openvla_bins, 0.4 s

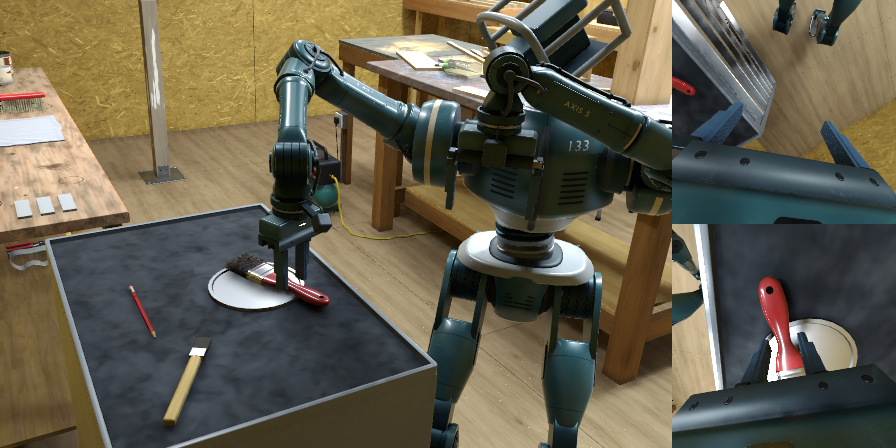R -76 91 1144, -3 91 40, -64 30 -71, 37. L 238 -28 1033, -2 91 41, 96 14 -26, 110. Camera 584, 2 -91 -41

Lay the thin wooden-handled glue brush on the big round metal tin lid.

112 114 86 100 179 124 101 128 128 128 128 128 128 255
